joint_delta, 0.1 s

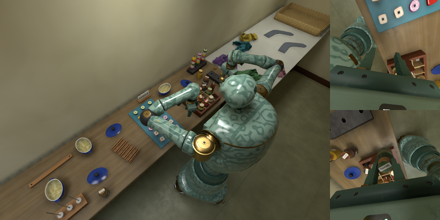R joints 100 89 -78 135 143 -124 10, 317 -367 1063, 1 0 -100, -99 16 -1, 32. L joints 94 19 -80 126 135 -123 26, 316 33 1035, 0 -1 -100, 83 -55 1, 48. Torso joints 328. Base. Camera -35 600 1958, 41 -41 -82, -68 -73 2

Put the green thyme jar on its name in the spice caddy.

R498431497532500512514468 L489611510569514496480500 B500500500
